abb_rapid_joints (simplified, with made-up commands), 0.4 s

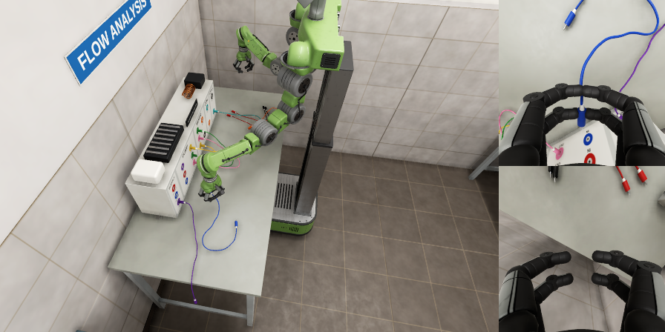R joints 32 -19 78 55 119 149 54, 421 -411 200, 0 0 -100, 84 54 0, 27, tips 18 -22 130, 18 22 130, -18 21 130, -18 -21 130. L joints 50 -2 66 36 138 124 -42, 389 552 139, 3 -1 -100, 63 78 1, 0, tips 18 5 130, 18 -4 131, -18 -11 129, -18 11 129. Torso joints 844. Base. Camera 90 1252 1284, 11 -62 -78, -98 -18 0
T_ROB_R: MoveAbsJ [32.3,-19.5,77.6,55.3,119.1,149.0,54.1], v10, fine, tool0;
T_ROB_R: g_MoveTo 27.0;
T_ROB_R: Set_thumb [18.1,-21.5,130.4];
T_ROB_R: Set_index [18.4,21.5,130.0];
T_ROB_R: Set_middle [-18.4,21.3,130.1];
T_ROB_R: Set_ring [-18.4,-20.9,130.5];
T_ROB_L: MoveAbsJ [50.0,-2.3,66.4,36.2,138.3,124.2,-42.2], v10, fine, tool0;
T_ROB_L: g_MoveTo 0.0;
T_ROB_L: Set_thumb [18.3,5.4,129.9];
T_ROB_L: Set_index [18.4,-4.5,130.8];
T_ROB_L: Set_middle [-18.4,-10.6,128.7];
T_ROB_L: Set_ring [-18.4,11.3,128.7];
Set_torso [844.5];
Set_base [0.0,0.0,0.0];

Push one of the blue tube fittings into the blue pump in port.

T_ROB_R: Set_index [18.4,21.4,130.1];
T_ROB_R: Set_middle [-18.4,21.6,130.0];
T_ROB_R: Set_ring [-18.4,-20.7,130.5];
T_ROB_L: MoveAbsJ [37.7,-7.4,59.2,48.6,140.0,122.0,0.0], v300, fine, tool0;
T_ROB_L: Set_thumb [18.4,-20.4,104.9];
T_ROB_L: Set_index [18.4,32.7,89.0];
T_ROB_L: Set_middle [-18.4,24.7,95.0];
T_ROB_L: Set_ring [-18.4,-24.8,95.1];
Set_base [0.1,0.1,0.0];
